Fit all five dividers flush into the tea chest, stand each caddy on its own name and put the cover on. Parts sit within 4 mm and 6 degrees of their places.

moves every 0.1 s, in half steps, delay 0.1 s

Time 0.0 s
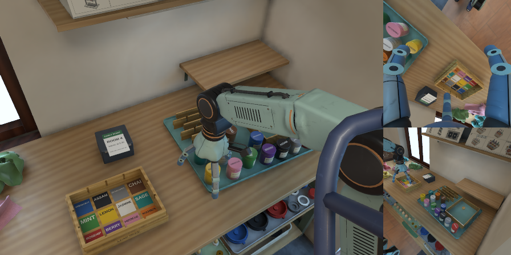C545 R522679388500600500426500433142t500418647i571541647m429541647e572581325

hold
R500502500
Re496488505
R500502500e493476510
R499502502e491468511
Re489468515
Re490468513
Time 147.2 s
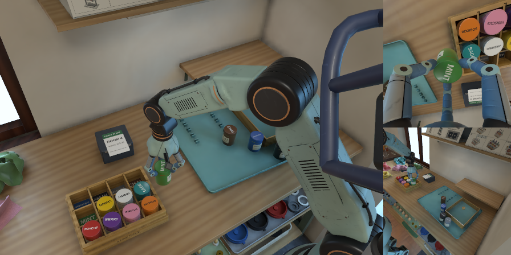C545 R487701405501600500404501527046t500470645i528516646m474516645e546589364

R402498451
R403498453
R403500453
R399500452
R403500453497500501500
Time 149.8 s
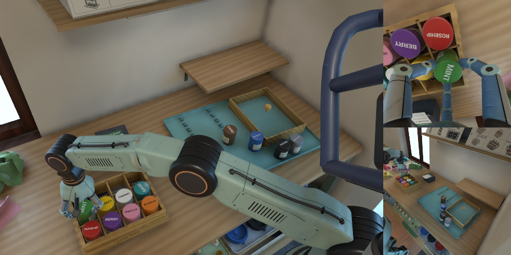C545 R431721378501600499404501527046t500470645i528516646m474516645e511633355

R500510500
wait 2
Rt500522491i471483485m528484485
R500498500t500508498i489494497m510494497
Rt500499500i501500500m499500500
R500496500t500497500i502502500m498502500
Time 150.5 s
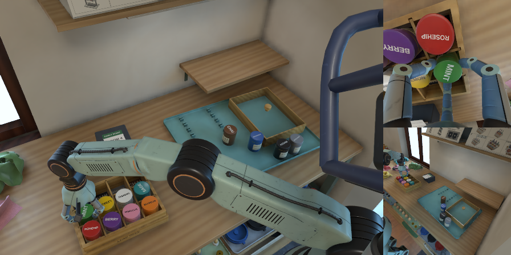C545 R431725378501600499404501527049t500468646i529517646m473516646e511635355

R500488500t500495500i504502500m496502500
R504474502t500493500i506503500m493504500
R519460515t500493500i505502500
R539454531i502501500
R563466550
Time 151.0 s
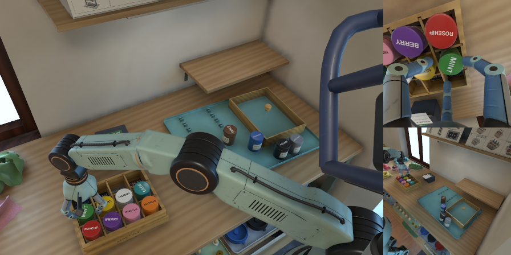C545 R435717381500600499404500527064t500460646i535520646m466520646e514626356

R579484562
R584496567t500500501
R586498568
R586500568
R586500568
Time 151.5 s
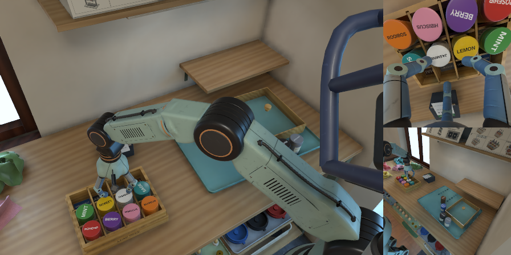C545 R456715397500600499404500527065t500459647i535520646m465521646e524612364

R586500568
R585500569
R584500567503500499500
R584500567
R586500568
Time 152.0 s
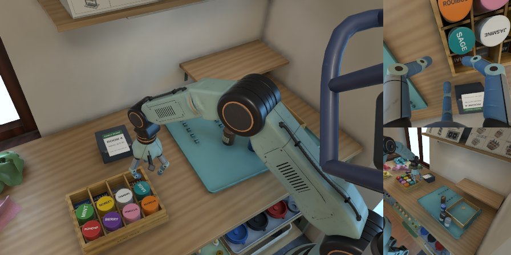C545 R481715418500600499404500527065t500459647i535520646m465521646e538602374

R587500570
R586500568
R588500568
R586500568
R587500570
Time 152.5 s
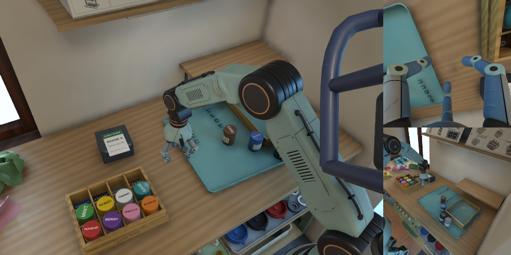C545 R505715436500600499404500527065t500459647i535520646m465521646e550600383

R587500570
R584500567
R585500569
R586500568
R588502568
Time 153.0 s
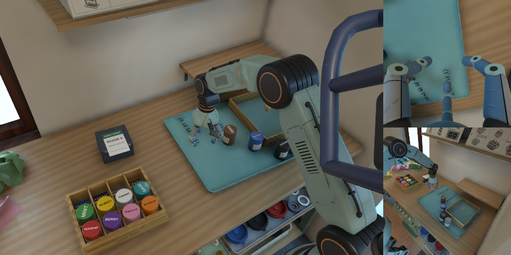C545 R526715454500600499404500527065t500459647i535520646m465521646e559601391

R584500567
R582500566503500499500
R577502562
R561510550
R545516536
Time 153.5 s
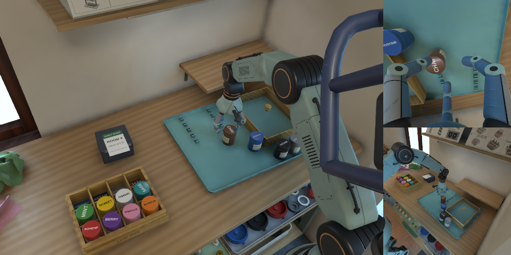C545 R548715471500600500404500527065t500459647i535520646m465521646e570606400

R524520520
R509520509
hold
hold
R499500497
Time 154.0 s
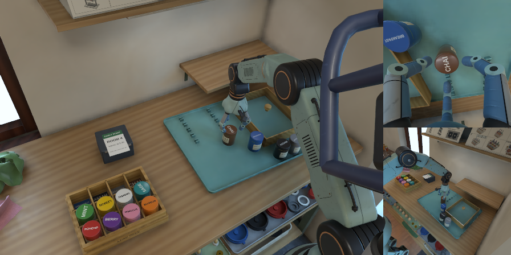C545 R552719475500600500404500527065t500459647i535520646m465521646e572610404

hold
R500502500t500505500i496498501m503497501
R503510499
R503518497t500506499i496498500m504497500
R502524496t500506500i495497500m505498500
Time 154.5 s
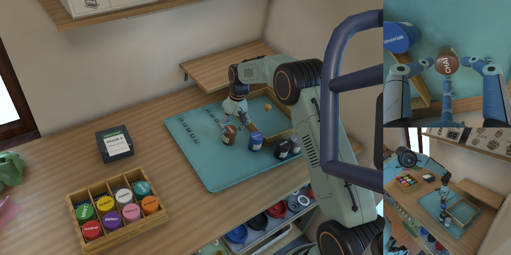C545 R552722475500600500404500527057t500464647i532518647m468518647e572611404

R500526500t500505500i495497500m505498500
R500522500t500504500i495497500m504498500
R500514500t500501500i499499500m501499500
Rt500512496i484491494m515491495
Rt500524490i471483484m529483485
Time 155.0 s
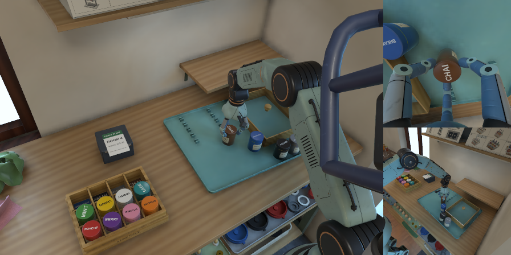C545 R553726474500600500404500527050t500467647i529516647m471517647e572613405

Rt500532484i462478475m538478476
Rt500531485i463479476
hold
R500498500
R500486500
R500470500
